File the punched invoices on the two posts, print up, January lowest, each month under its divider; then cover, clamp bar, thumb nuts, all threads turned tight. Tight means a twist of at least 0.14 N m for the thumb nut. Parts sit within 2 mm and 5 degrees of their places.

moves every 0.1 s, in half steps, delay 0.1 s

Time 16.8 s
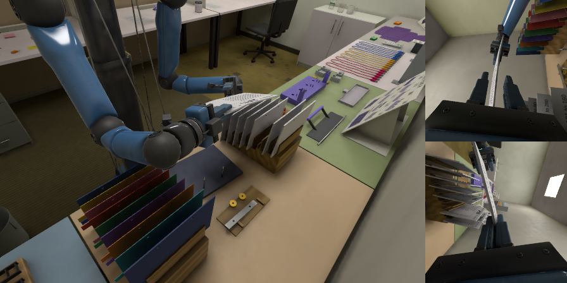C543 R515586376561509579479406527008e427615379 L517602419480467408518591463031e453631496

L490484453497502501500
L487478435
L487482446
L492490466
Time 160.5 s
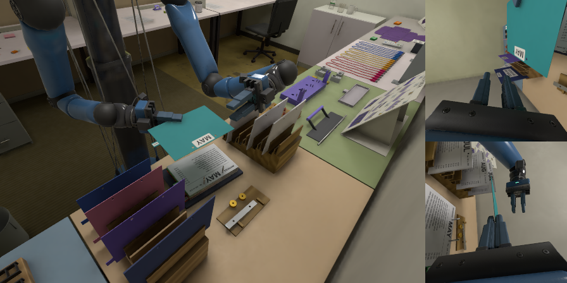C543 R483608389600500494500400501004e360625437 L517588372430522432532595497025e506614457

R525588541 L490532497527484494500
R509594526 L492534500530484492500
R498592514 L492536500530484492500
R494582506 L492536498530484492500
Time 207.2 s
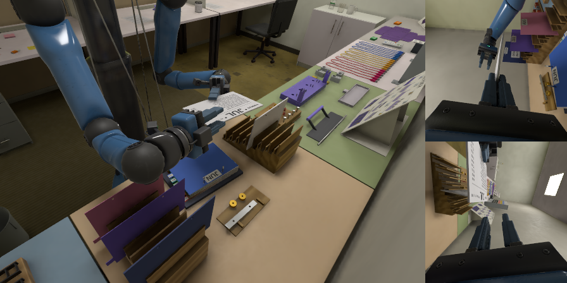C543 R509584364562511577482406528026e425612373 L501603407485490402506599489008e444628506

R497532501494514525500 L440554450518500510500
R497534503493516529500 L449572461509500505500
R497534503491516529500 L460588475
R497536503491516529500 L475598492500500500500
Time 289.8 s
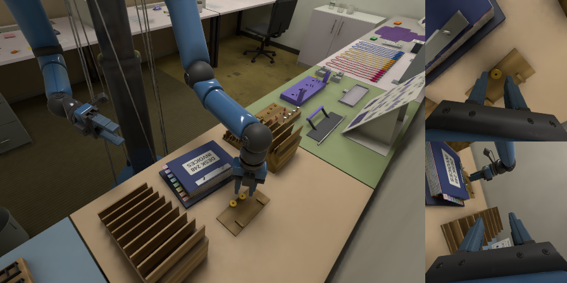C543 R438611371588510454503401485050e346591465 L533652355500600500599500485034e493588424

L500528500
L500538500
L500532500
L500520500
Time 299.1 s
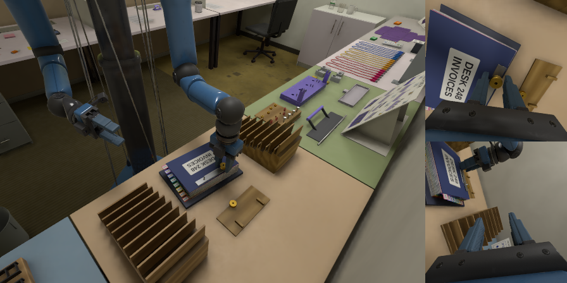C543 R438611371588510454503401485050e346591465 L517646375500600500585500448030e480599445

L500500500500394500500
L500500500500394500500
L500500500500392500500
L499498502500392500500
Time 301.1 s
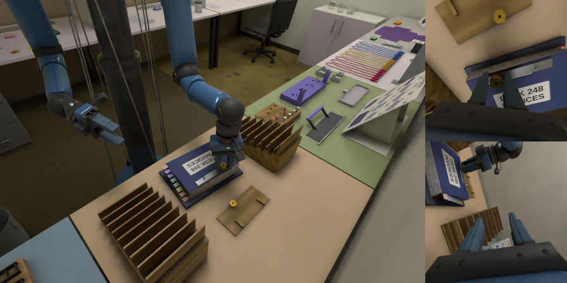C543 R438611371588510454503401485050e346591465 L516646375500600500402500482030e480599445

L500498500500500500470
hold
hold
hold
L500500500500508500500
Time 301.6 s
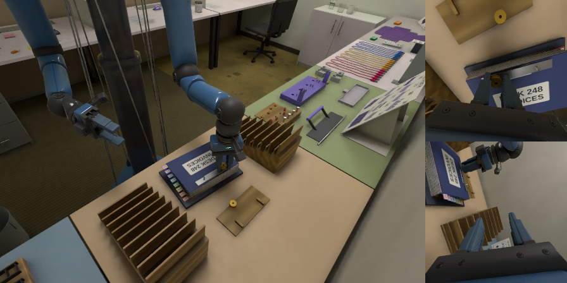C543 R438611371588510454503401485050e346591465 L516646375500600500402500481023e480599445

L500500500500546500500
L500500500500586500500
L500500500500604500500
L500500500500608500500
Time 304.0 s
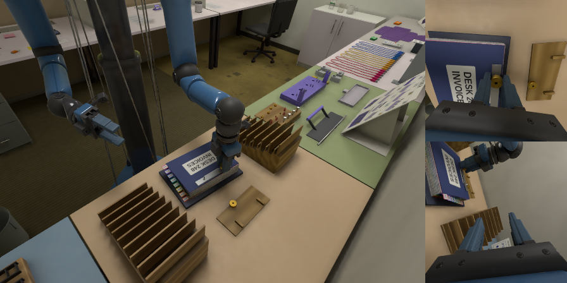C543 R438611371588510454503401485050e346591465 L516646375500600500543500410023e480599445

L500500500500608500500
L500500500500608500500
L500498500500608500500
L500498500500600500500
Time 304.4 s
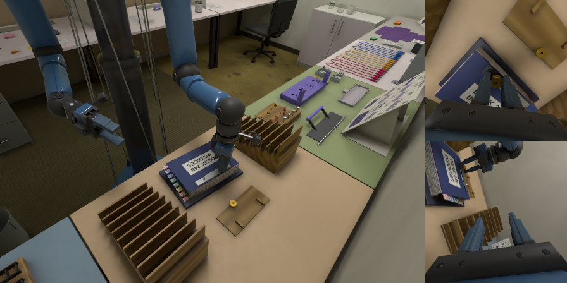C543 R438611371588510454503401485050e346591465 L516646375500600500463500407023e480599445

L500498500500562500500
L500498500498522499500
hold
L500498500500500500500
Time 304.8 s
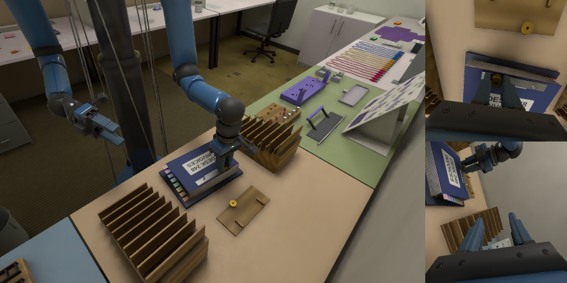C543 R438611371588510454503401485050e346591465 L516646375500600500424500435023e480599445

L500498500500500500510
L500498500500500500507
hold
hold
hold
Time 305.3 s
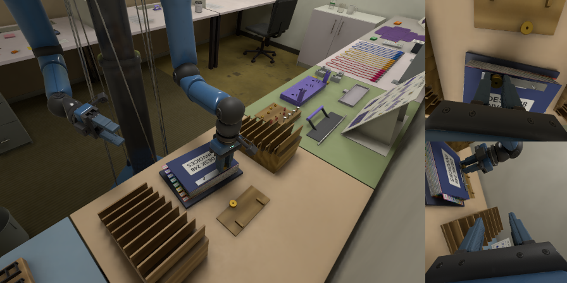C543 R438611371588510454503401485050e346591465 L516646375500600500424500435030e480599445

hold
L499500502500492500500
L499500502500454500500
L500500500500414500500
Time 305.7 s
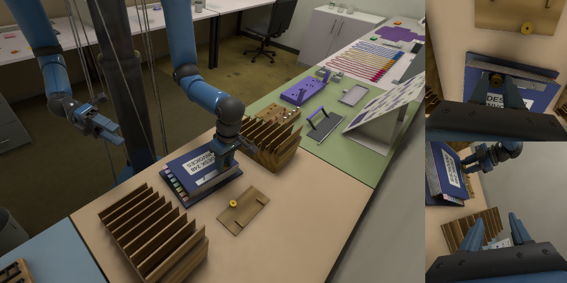C543 R438611371588510454503401485050e346591465 L516646375500600500426500433030e480599445

L500500500500396500500
L500500500500392500500
L500500500500392500500
L500500500500392500500
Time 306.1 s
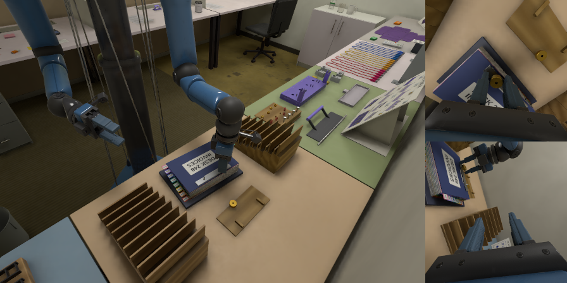C543 R438611371588510454503401485050e346591465 L516646375500600500489500401030e480599446

L500500500500392500500
L500500500499392502500
L500500500499394502500
L500498500500392500500
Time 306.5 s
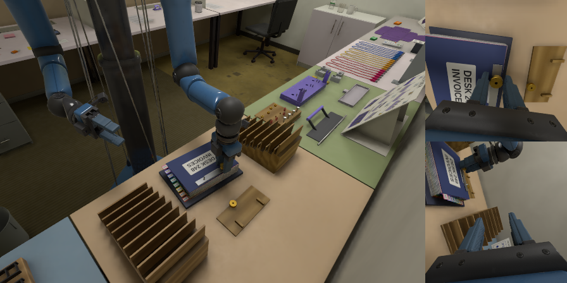C543 R438611371588510454503401485050e346591465 L516646375500600500566500424030e480599446

L500498500500392500500
L500500500500392500500
L500500500500392500500
L500500500500392500500
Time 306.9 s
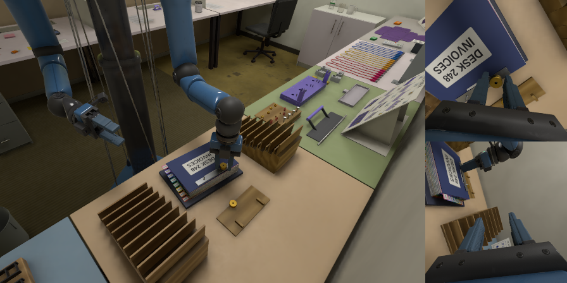C543 R438611371588510454503401485050e346591465 L517646375500600500600500497030e480599446

L500500500499392502500
L500500500499392502500
L500498500500394500500
L499498502500394500500
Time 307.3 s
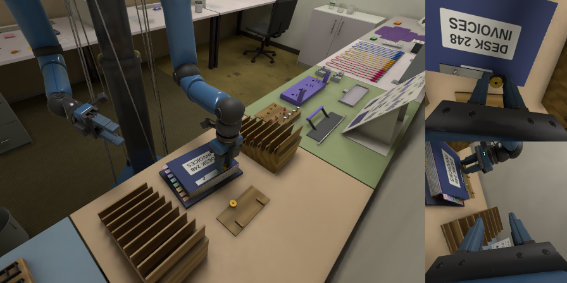C543 R438611371588510454503401485050e346591465 L517646375500600500570500571030e480599445

L499500502500392500500
L500500500500392500500
L500500500500392500500
L500500500499392502500
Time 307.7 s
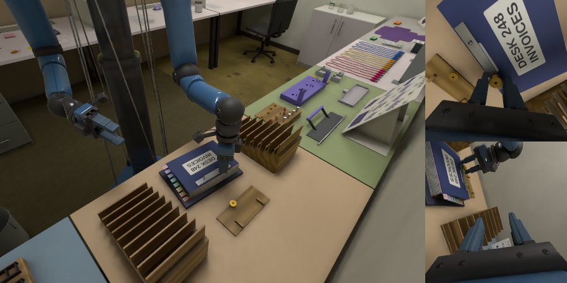C543 R438611371588510454503401485050e346591465 L517646375500600500486500599030e480599445

L500500500499392502500
L500498500500392500500
L500498500500392500500
L500500500500392500500
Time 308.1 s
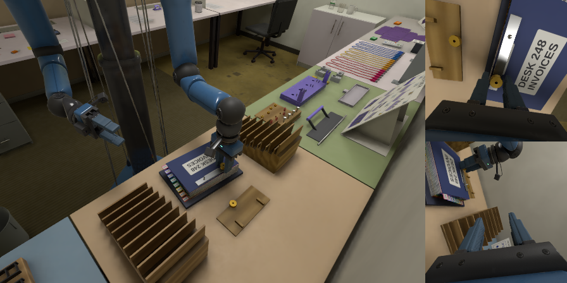C543 R438611371588510454503401485050e346591465 L517646375500600500424500565030e480599445

L500500500500392500500
L500500500500400500500
L500500500500438500500
hold
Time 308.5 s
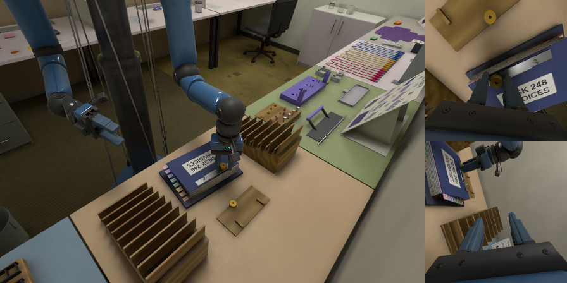C543 R438611371588510454503401485050e346591465 L517646375500600500400500490030e480599445

hold
L497498501500500500470
hold
L500500500
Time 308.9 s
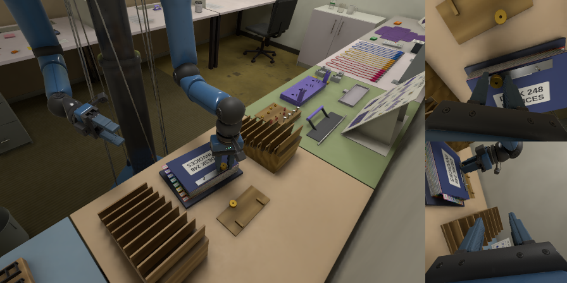C543 R438611371588510454503401485050e346591465 L516646375500600500402500481030e480599445

hold
hold
hold
L500500500500508500500
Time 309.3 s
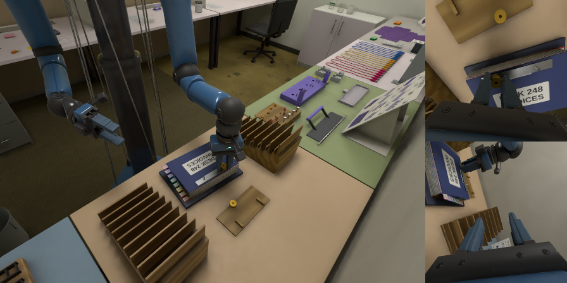C543 R438611371588510454503401485050e346591465 L516646375500600500402500481023e480599445

L500500500500546500500
L500500500500586500500
L500500500500604500500
L500500500500608500500
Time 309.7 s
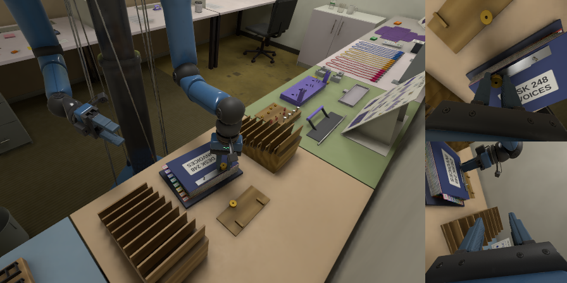C543 R438611371588510454503401485050e346591465 L516646375500600500401500515023e480599445

L500500500500608500500
L500500500500608500500
L500500500500608500500
L500500500498608499500
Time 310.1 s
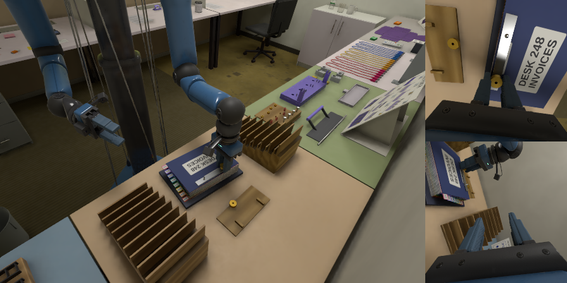C543 R438611371588510454503401485050e346591465 L517646375500600501444499583023e480599445

L500500500498608499500
L500500500500608500500
L500500500500608500500
L500500500500608500500
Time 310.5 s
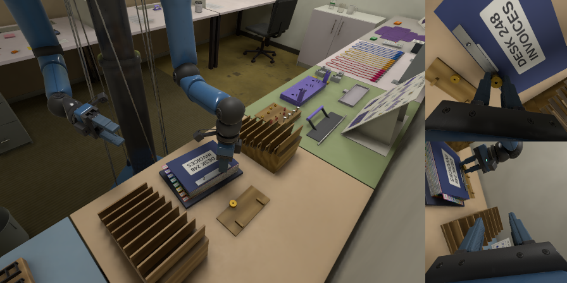C543 R438611371588510454503401485050e346591465 L517646375500600500523500597023e480599445

L500500500500608500500
L499500502498608499500
L499500502498606499500
L499500502501608498500
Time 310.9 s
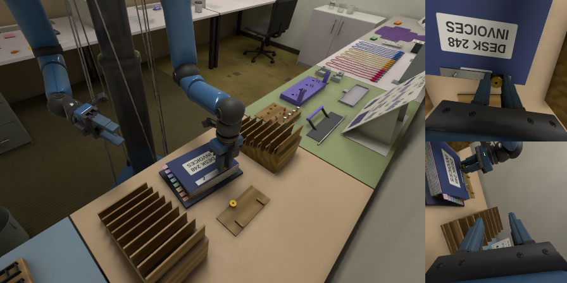C543 R438611371588510454503401485050e346591465 L516646375500600500587500550023e480599445

L499500502501608498500
L499500502500608500500
L500500500501608498500
L500500500501608498500
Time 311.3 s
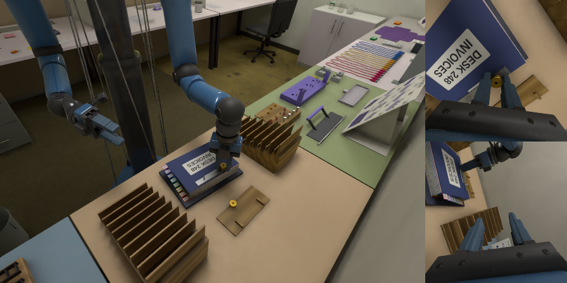C543 R438611371588510454503401485050e346591465 L516646375500600500595500470023e480599446

L500500500500608500500
L502500501500608500500
L502500501501606498500
L502500501500606500500
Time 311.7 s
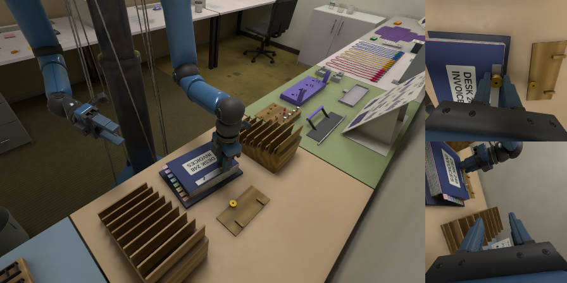C543 R438611371588510454503401485050e346591465 L516646375500600500543500410023e480599445

L500500500500608500500
L500500500498608499500
L500500500498608499500
L500500500500600500500
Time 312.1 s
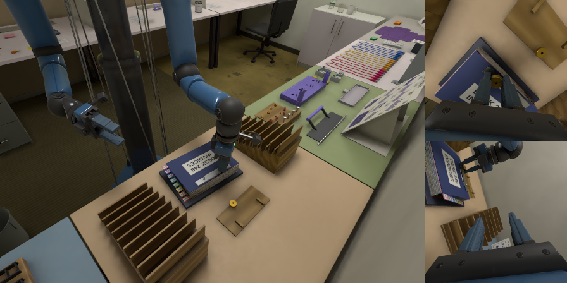C543 R438611371588510454503401485050e346591465 L516646375500600500464500407023e480599445

L500500500500562500500
L500500500498522499500
hold
hold
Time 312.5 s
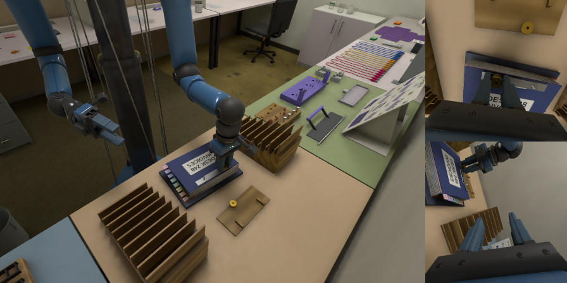C543 R438611371588510454503401485050e346591465 L516646375500600500424500435023e480599445

L500500500500500500510
L500500500500500500507
hold
hold
L500498500500492500500
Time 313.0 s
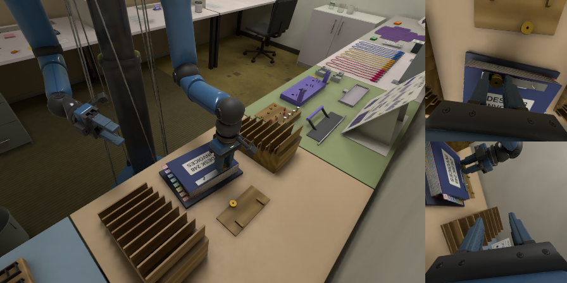C543 R438611371588510454503401485050e346591465 L516646375500600500424500435033e480599446

L500498500500454500500
L500500500500414500500
L500500500500396500500
L500500500500394500500
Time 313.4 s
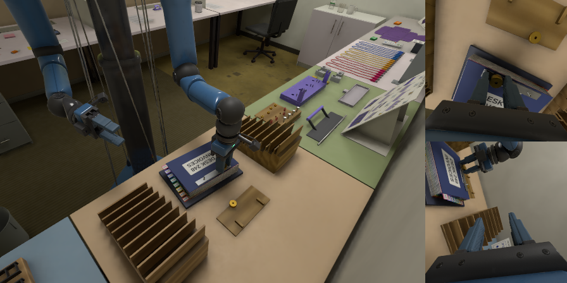C543 R438611371588510454503401485050e346591465 L516646375500600500460500409030e480599446

L500498500500392500500
L500500500500392500500
L500500500500392500500
L500500500499392502500
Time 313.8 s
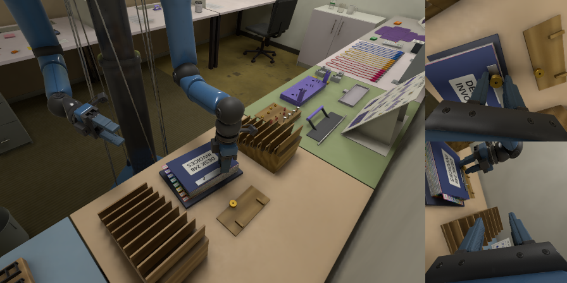C543 R438611371588510454503401485050e346591465 L516646375500600500530500405030e480599446

L500498500499392502500
L500500500500392500500
L500500500500392500500
L499500502500394500500
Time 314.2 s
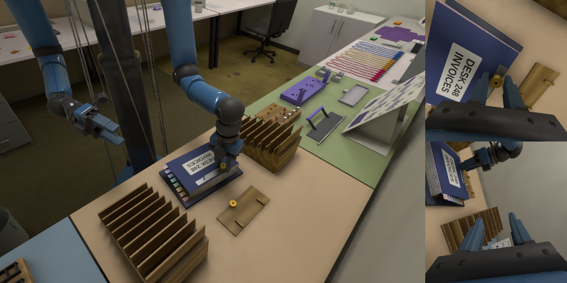C543 R438611371588510454503401485050e346591465 L516646375500600500590500457030e480599446

L500498500500394500500
L500500500499392502500
L500500500499392502500
L500500500500392500500
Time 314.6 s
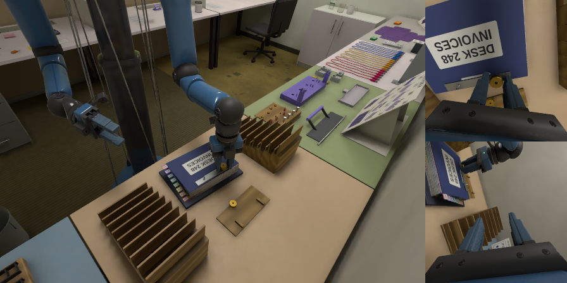C543 R438611371588510454503401485050e346591465 L516646375500600500593500537030e480599446

L500498500500392500500
L500498500500392500500
L500500500500392500500
L500500500499392502500
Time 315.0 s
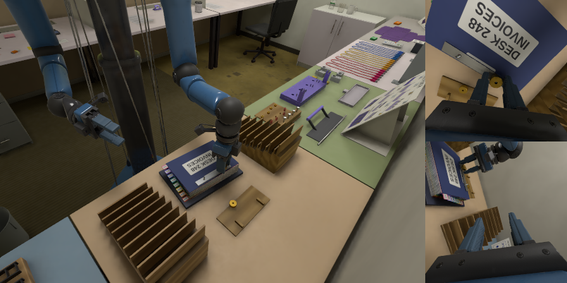C543 R438611371588510454503401485050e346591465 L516646375500600500536500593030e480599445

L500500500499394502500
L499500502500392500500
L499500502500392500500
L500498500500392500500
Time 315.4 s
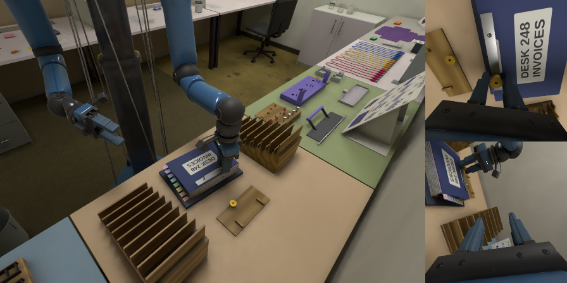C543 R438611371588510454503401485050e346591465 L516646375500600500456500590030e480599445

L500498500500392500500
L500500500500394500500
L500500500500394500500
L500500500500400500500
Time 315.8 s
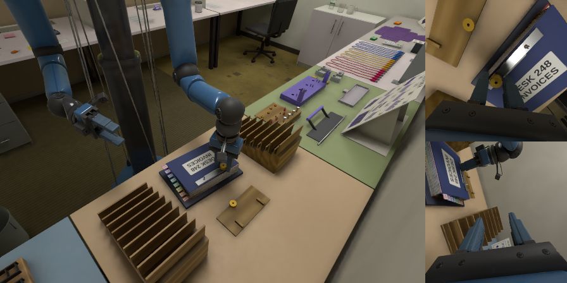C543 R438611371588510454503401485050e346591465 L516646375500600500404500529030e480599445

L500500500500438500500
L500500500500478500500
hold
L500498500500500500470
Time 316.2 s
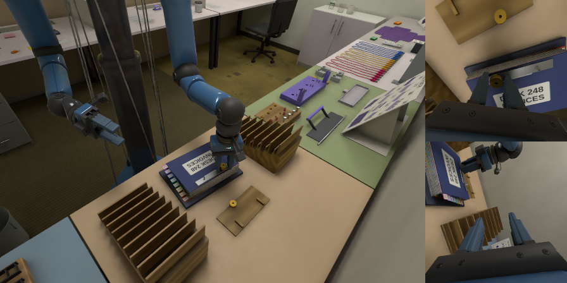C543 R438611371588510454503401485050e346591465 L517646375500600500402500481030e480599445

hold
hold
hold
hold
hold
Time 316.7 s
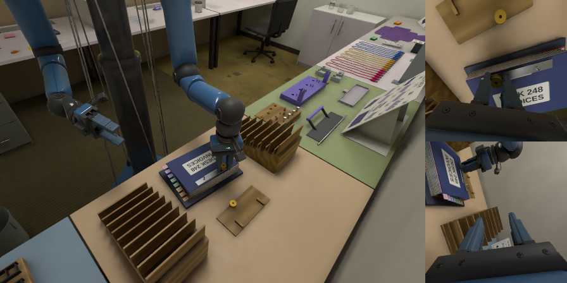C543 R438611371588510454503401485050e346591465 L516646375500600500402500481023e480599445

L500500500500508500500
L500500500500546500500
L500500500500586500500
L500500500500604500500
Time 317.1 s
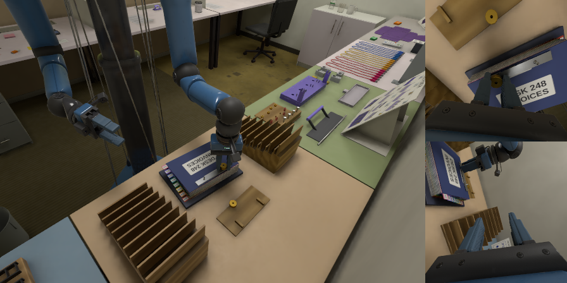C543 R438611371588510454503401485050e346591465 L516646375500600500400500506023e480599445

L500500500500608500500
L500500500500608500500
L500500500500608500500
L500500500500608500500
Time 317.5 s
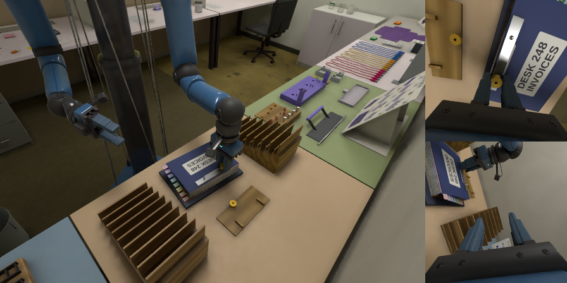C543 R438611371588510454503401485050e346591465 L516646375500600500436500577023e480599445

L500500500500608500500
L500500500500608500500
L500500500500608500500
L500500500500606500500
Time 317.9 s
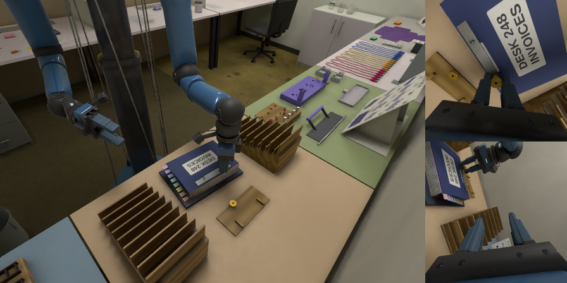C543 R438611371588510454503401485050e346591465 L516646375500600501513500599023e480599445

L500500500500606500500
L500500500500608500500
L500500500500608500500
L500500500500608500500
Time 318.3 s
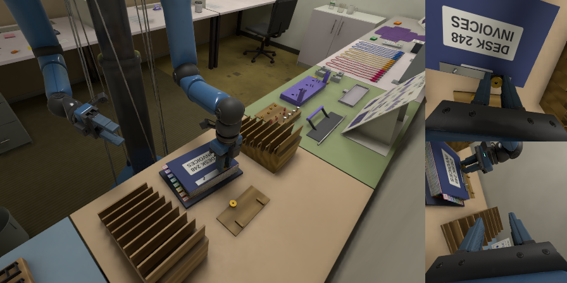C543 R438611371588510454503401485050e346591465 L516646375500600500581500559023e480599445

L500500500500608500500
L500500500498608499500
L500500500498608499500
L500500500500608500500
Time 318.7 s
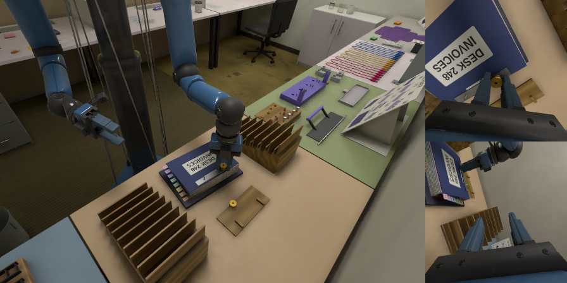C543 R438611371588510454503401485050e346591465 L516646375500600500598500480023e480599446

L500500500501608498500
L500500500501608498500
L500500500500608500500
L500500500500608500500
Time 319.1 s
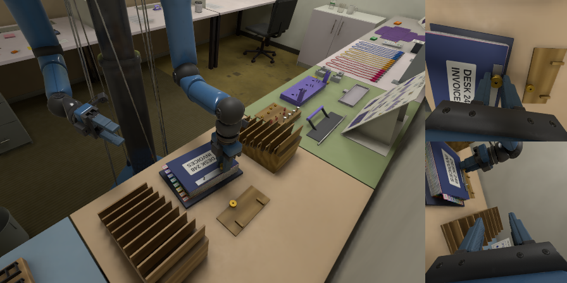C543 R438611371588510454503401485050e346591465 L516646375500600500552500415023e480599445

L500500500500608500500
L500500500500608500500
L500500500500608500500
L500500500500608500500
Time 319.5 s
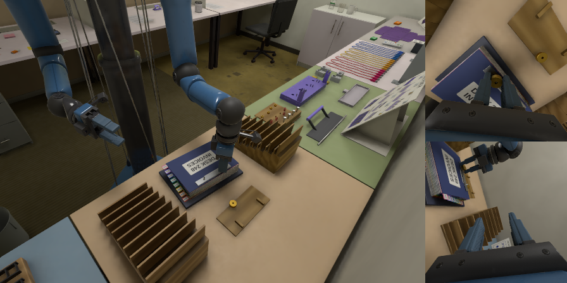C543 R438611371588510454503401485050e346591465 L516646375500600500473500404023e480599445

L500500500498600499500
L500500500498562499500
hold
hold
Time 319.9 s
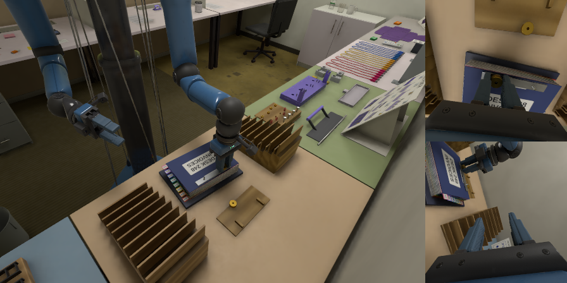C543 R438611371588510454503401485050e346591465 L516646375500600500424500435023e480599445

L500500500500500500500
L500500500500500500510
L500500500500500500507
hold
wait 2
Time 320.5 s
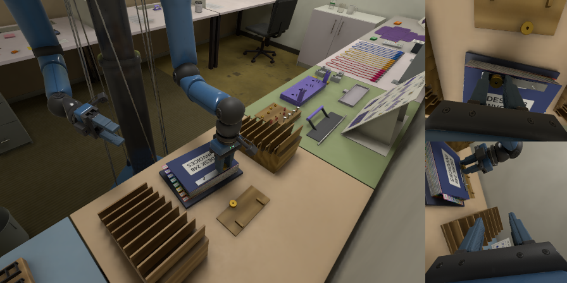C543 R438611371588510454503401485050e346591465 L516646375500600500424500435033e480599445

hold
L500500500500492500500
L500500500500454500500
L500500500500414500500
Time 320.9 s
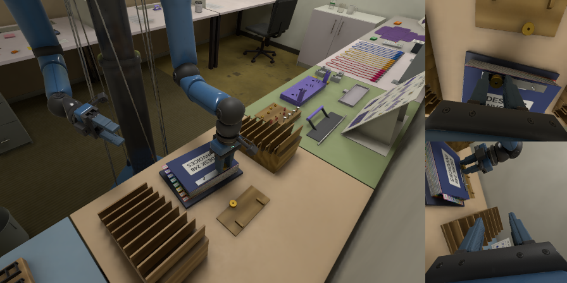C543 R438611371588510454503401485050e346591465 L516646375500600500429500429030e480599445

L500498500500396500500
L500498500500394500500
L499500502500392500500
L499500502500392500500
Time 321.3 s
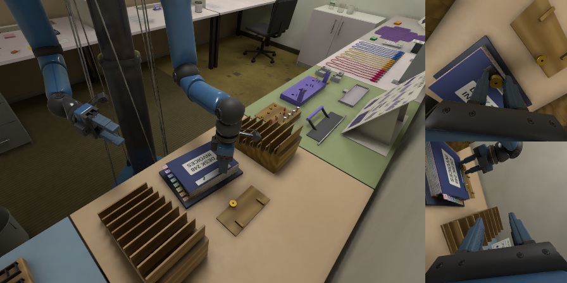C543 R438611371588510454503401485050e346591465 L517646375500600500499500400030e480599445

L500500500500392500500
L500500500500392500500
L500500500500392500500
L500498500499392502500
